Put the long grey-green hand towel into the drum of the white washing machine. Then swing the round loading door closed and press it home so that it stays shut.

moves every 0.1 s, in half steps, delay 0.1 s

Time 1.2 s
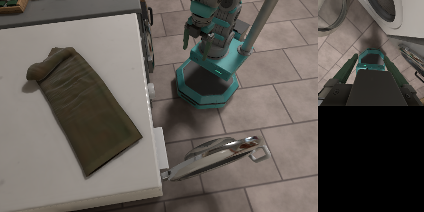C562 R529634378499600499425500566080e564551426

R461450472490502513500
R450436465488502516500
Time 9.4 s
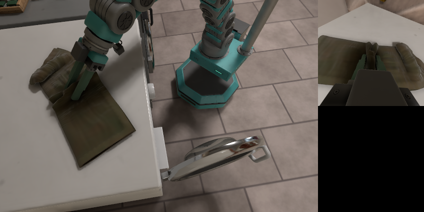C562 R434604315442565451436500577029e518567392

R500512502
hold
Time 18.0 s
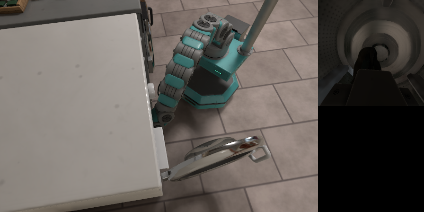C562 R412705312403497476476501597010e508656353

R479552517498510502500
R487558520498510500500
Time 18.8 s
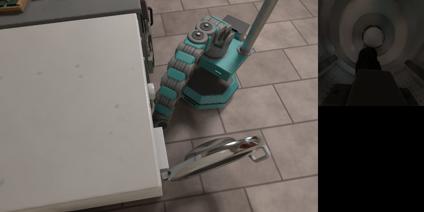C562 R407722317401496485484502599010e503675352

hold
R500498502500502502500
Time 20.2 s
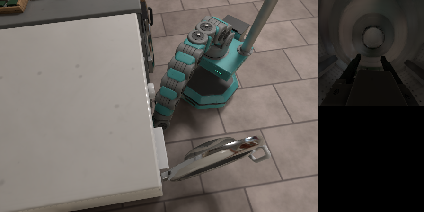C562 R407722317401496485485502599062e504675352

R512490502500500498500
R526482502501500494500
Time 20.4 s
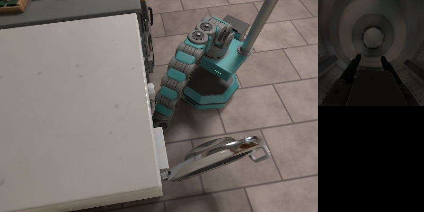C562 R408721317401496485485502599062e504675352

R542472504503500492500
R558466502504500488500
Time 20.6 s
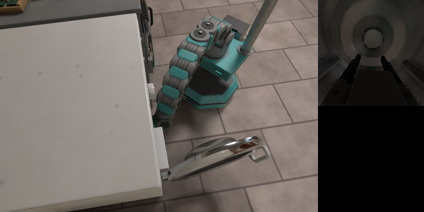C562 R411719317401499485485502599062e506671351

R574460504504500486500
R586458506504502484500
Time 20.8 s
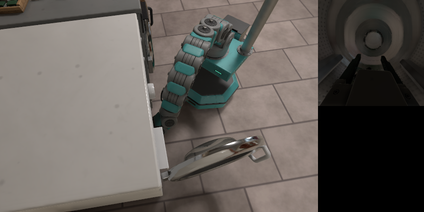C562 R418715318401503484484501599062e511663350

R590462507504502484500
R594466505504500484500
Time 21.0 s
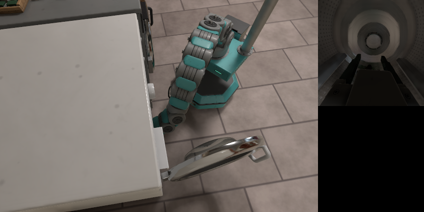C562 R431710319402510484484500599062e523649349

R596468506502500484500
R596468506502502484500
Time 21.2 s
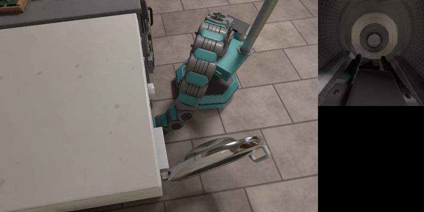C562 R439707319402515484484499599062e528645348

R596470504502502484500
R596468504502500484500
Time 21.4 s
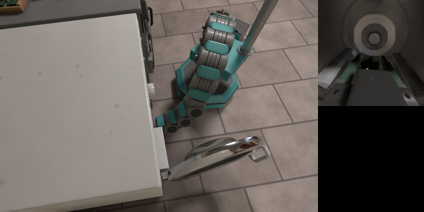C562 R449704320403520484484499599062e536637349

R596468504502500484500e579438509
R595464501502500484500
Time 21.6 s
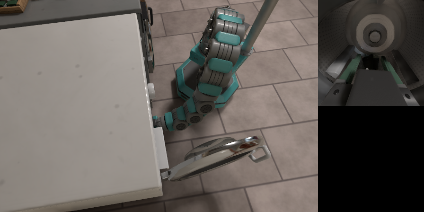C562 R460700321405526484483499599062e545629350

R593462501503498482500
R593456497501498482500
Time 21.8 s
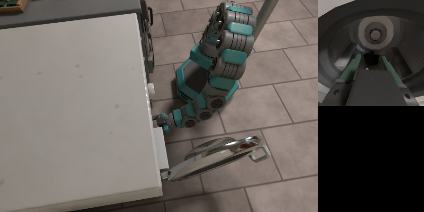C562 R470696321406531484482499598062e554622352

R592456495501498482500
R581456495500498484500
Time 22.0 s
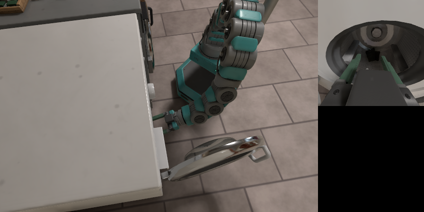C562 R480692321409537483481500598062e560614356

R567464497500498486500
R551472497499498490500
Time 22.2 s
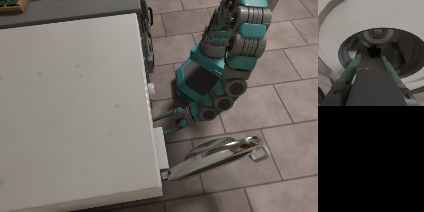C562 R488687321411542482480501598062e564606360

R535482499501498492500
R518490501
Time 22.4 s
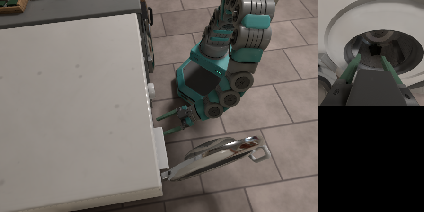C562 R493685320413545481480502598062e566601363

hold
hold
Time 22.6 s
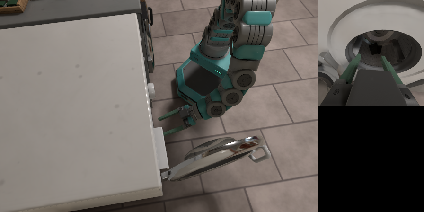C562 R495684320413546481479502598062e567599364

hold
hold
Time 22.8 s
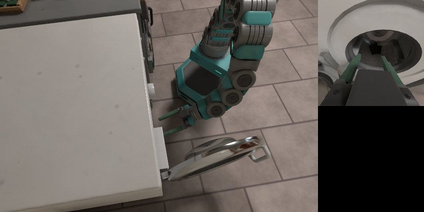C562 R495684320413546481479502598062e567599364

hold
R500496500
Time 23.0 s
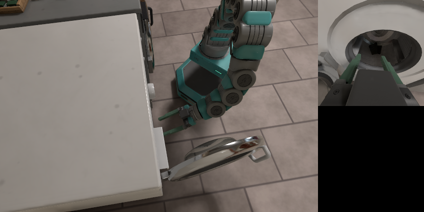C562 R495684320413546481479502598062e567599364

hold
hold
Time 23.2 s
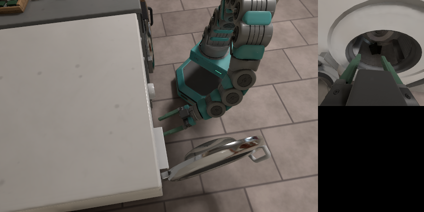C562 R495684320413546481479502598062e567599364

hold
R507490497500500500490
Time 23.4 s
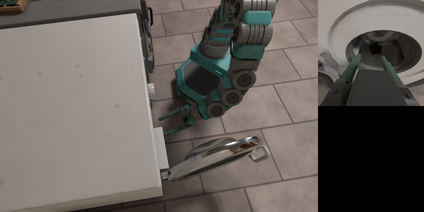C562 R495684320413546481479502598062e567599364

R515480492498498498484
R529466482496494497500
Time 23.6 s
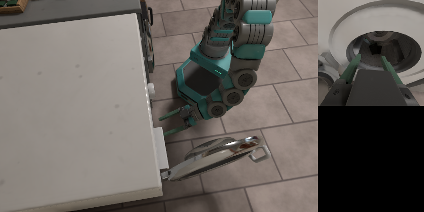C562 R496682320413546481479502598062e567599364

R540450471496492497478
R554438463496492497500
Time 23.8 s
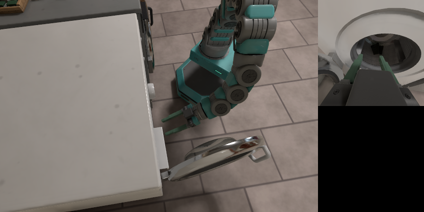C562 R499678317415547478477503597046e569596366

R562430458496490497488e538460519
R567426455496488497500
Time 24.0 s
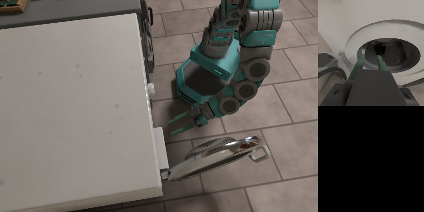C562 R506671313416548475474505596033e571592369

R569426455494488497490
R571430455494488497500
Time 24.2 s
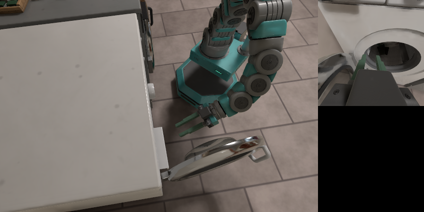C562 R514663308418548470469506595025e575587371

R573432454496488497489
R575434454495486495500
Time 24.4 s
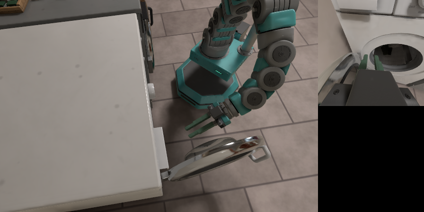C562 R522656303420549466465508593015e578583374

R579442455495486495489
R585448453495486495500
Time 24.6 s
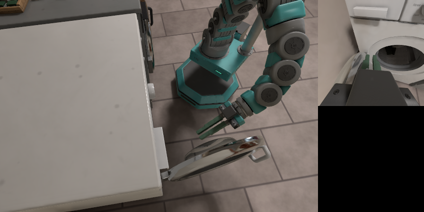C562 R530649298423550461461511591005e581580375

R590456450493486495500
R594470453493484495500
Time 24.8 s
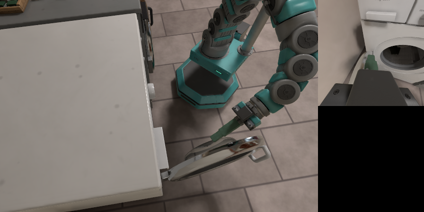C562 R540644292426551456457513589000e585577376

R596484453495484493500
R598500453495484491500
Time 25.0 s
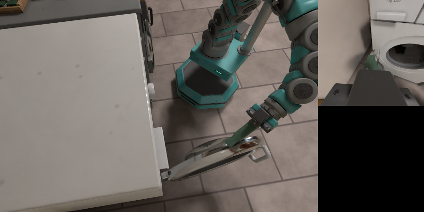C562 R551641287430551451452516586000e590577376

R599518457495486491500e555516482
R598532463495486491500e557522482
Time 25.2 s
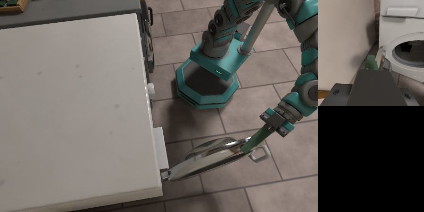C562 R562642282434553447448519583000e594578374

R593546469497486490500e549526483
R586562480499486490500
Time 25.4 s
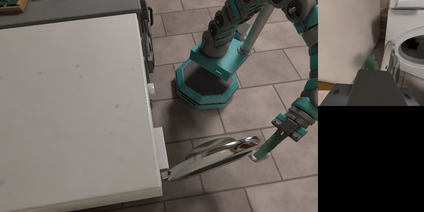C562 R573646278439555443445522580000e601580372

R576574493499488490500
R568582508502490488500
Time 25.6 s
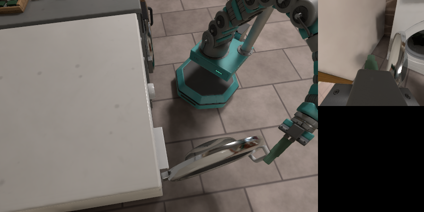C562 R582654276443557440442523578000e606583370

R558584520504492488500
R541578536508496489500
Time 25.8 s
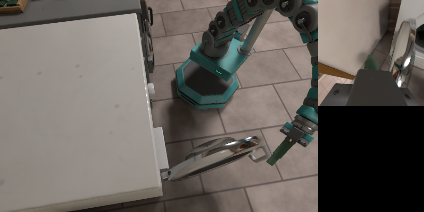C562 R589663278447560439440525576000e609587369

R528568546509498491500
R516548547507500493500
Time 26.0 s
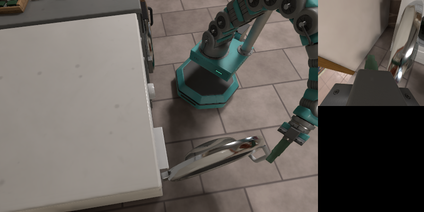C562 R593672282450563440440525576000e612589369

R505532547507502495500
R497524550507504495500
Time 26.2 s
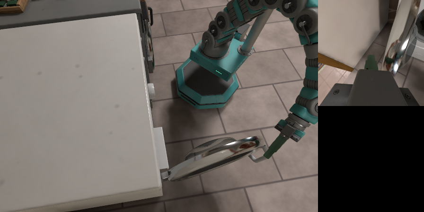C562 R594677287451565442441524577000e613590371

R493516550507506497500
R488510555508506499500
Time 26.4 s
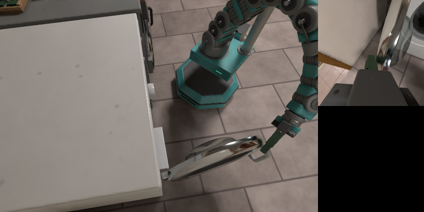C562 R594679292452567444442524578000e612590373

R483508562508506499500
R476506573510508499500e486484528
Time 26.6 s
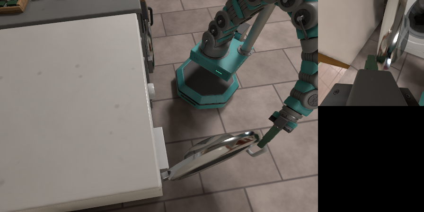C562 R593680299451569447444522580000e612589375

R470500581510508499500e481478536
R464496586512510500500e473476535
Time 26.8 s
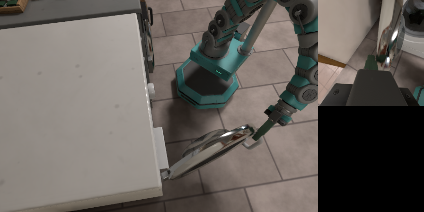C562 R590681307449571451446519582000e610587379

R457498589512512500500e467478532
R454498584512512500500e461480531
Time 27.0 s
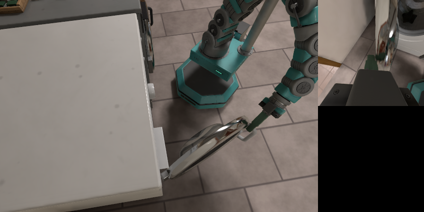C562 R585681316448573456449515585000e607584383

R450498586512512500500e457482530
R446500583514512500500e454484528
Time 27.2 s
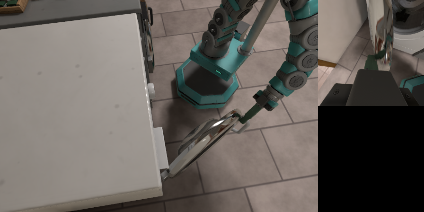C562 R580681326446574461453512587000e603581387

R440496578512512500500
R435498576512512502500
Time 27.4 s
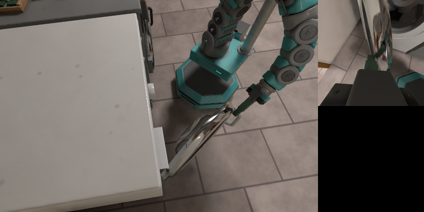C562 R574681334445576466456508589000e598579391

R431500573512512502500
R430498569512512502500e447492519
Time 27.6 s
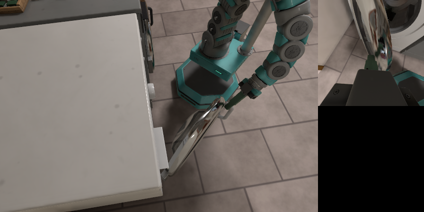C562 R566681343443577471460504591000e592578394

R426498566512514502500e449492519
R423498560510512501500e449496519
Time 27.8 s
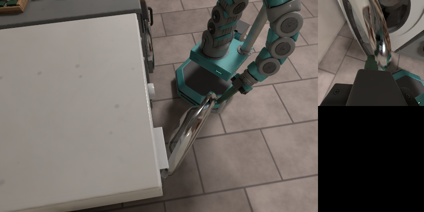C562 R558681350441578477464500593000e585577397

R419498555510512503500e447496521
R416498553510512503500e447498517
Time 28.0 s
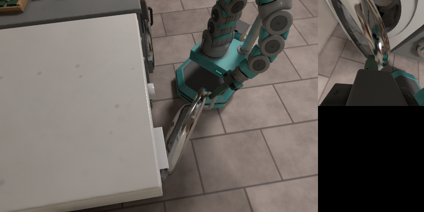C562 R550681356440578482468497595000e580576400

R414500549510510503500e449500517
R411498544508510503500e451500515
